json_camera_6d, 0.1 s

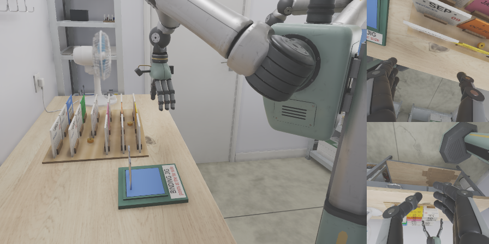R 305 -207 1261, -34 92 18, 43 32 -84, 22, tips 0 -21 145, 23 19 146, 0 19 146, -23 19 146. L -90 -81 1103, -3 94 34, -44 -32 84, 125, tips 0 72 145, 23 -71 147, 0 -71 147, -23 -71 147. Base. Camera 485, 3 -94 -34
{"right": {"position": [0.305, -0.207, 1.261], "rotation": [0.837, 0.209, 0.505, 0.429, 0.321, -0.844], "gripper": 0.022, "thumb": [0.000, -0.021, 0.145], "index": [0.023, 0.019, 0.146], "middle": [0.000, 0.019, 0.146], "ring": [-0.023, 0.019, 0.146]}, "left": {"position": [-0.090, -0.081, 1.103], "rotation": [-0.898, 0.121, -0.423, -0.439, -0.315, 0.842], "gripper": 0.125, "thumb": [0.000, 0.072, 0.145], "index": [0.023, -0.071, 0.147], "middle": [0.000, -0.071, 0.147], "ring": [-0.023, -0.071, 0.147]}, "base": [0.000, 0.000, 0.000]}

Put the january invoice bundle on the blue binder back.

{"right": {"position": [0.305, -0.207, 1.260], "rotation": [0.838, 0.208, 0.505, 0.429, 0.321, -0.844], "gripper": 0.023, "thumb": [0.000, -0.021, 0.145], "index": [0.023, 0.019, 0.146], "middle": [0.000, 0.020, 0.146], "ring": [-0.023, 0.020, 0.146]}, "left": {"position": [-0.091, -0.081, 1.102], "rotation": [-0.898, 0.120, -0.423, -0.439, -0.315, 0.842], "gripper": 0.126, "thumb": [0.000, 0.073, 0.145], "index": [0.023, -0.071, 0.147], "middle": [0.000, -0.071, 0.147], "ring": [-0.023, -0.071, 0.147]}, "base": [0.000, -0.006, 0.021]}
